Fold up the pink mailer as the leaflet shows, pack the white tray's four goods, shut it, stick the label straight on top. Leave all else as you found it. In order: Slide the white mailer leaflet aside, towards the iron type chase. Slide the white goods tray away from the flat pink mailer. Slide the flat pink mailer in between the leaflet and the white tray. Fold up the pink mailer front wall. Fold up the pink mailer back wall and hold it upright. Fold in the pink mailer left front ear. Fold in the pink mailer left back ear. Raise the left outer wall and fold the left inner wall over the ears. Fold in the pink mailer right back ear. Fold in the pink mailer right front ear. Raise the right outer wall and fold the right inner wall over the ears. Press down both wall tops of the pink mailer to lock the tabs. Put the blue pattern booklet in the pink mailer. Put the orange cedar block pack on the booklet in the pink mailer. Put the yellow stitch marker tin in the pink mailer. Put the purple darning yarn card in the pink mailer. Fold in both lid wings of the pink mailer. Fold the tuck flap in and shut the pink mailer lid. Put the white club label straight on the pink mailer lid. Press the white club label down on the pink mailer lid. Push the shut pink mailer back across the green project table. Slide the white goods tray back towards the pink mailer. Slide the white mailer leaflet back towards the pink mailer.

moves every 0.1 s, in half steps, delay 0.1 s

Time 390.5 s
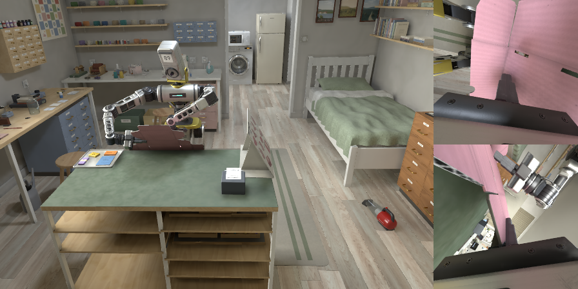C525 R387692684599510505503433574002e315666748 L423725714500600500495500400000e487638718

L501458504
R498500499494500500500 L503428511498498499500
R499504498483500502500 L508406517
R499518489473500501500 L514398518500500500500
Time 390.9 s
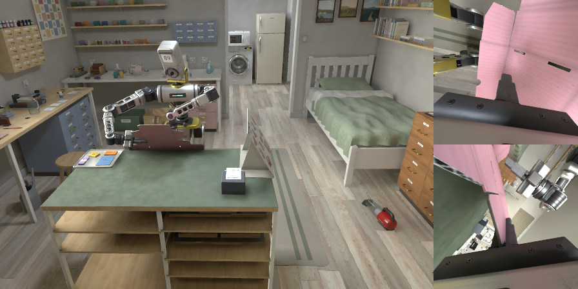C525 R387692684599511504504437577002e315666748 L424711716500600499496499400000e491629720

R501532482466500501500 L520404518501504498500e532444521
R500534485462502502500 L528434520500516494500e524454519
R500530494458502501500 L532466521496526491500
R500528500458502501500 L533488522495532488500
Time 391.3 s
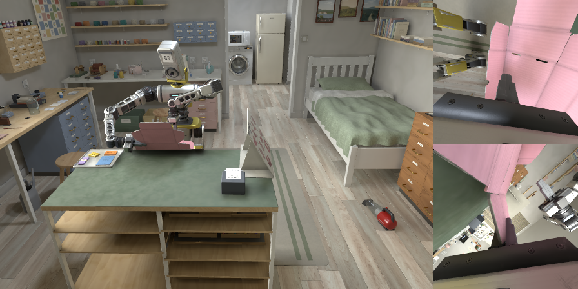C525 R387698682599513501504458591002e317669748 L430696721504600498485498401000e497619724

R499528504460500501500 L532498519495534488500
R500528508460500501500 L530504519495534488500
R501526513460500501500 L530504519495534488500
R500520515460500501500 L532504519493534488500
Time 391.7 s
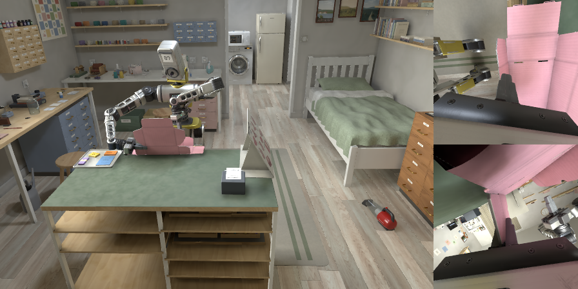C525 R387704683599514497505486599002e316672751 L437696725511599491459497409000e498617725

R500514516460500501500 L533502517493534488500
R500512516460500503500 L531502517495534488500
R500514516462500504500e487498517 L529504516495534488500
R501514513470500504500e490498514 L527508514495534488500
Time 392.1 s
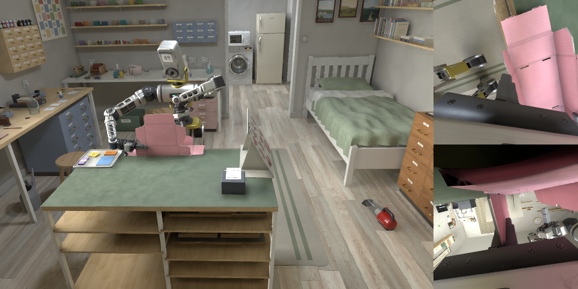C525 R387705687599513493505515599002e313673756 L443697729516597483437497422000e500615727

R500514506481500503500 L523512508495534488500
R500512500495500503500 L518518503495534488500
R500512494508500502500 L513526497495534488500e485500496
R499512489518500503500 L510528492495534488500
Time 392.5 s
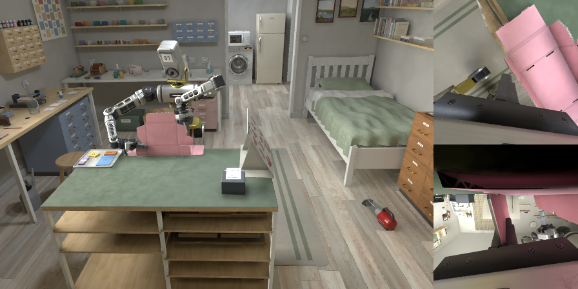C525 R387705688599513492505520598002e312673756 L448701730519595474419500441000e499615726

R498512485526500503500 L508528492495534488500
R498512483531502502500 L508530492495534488500
R498514485528502504500 L508530492493534488500
R497514487522502502500 L508528494493534488500
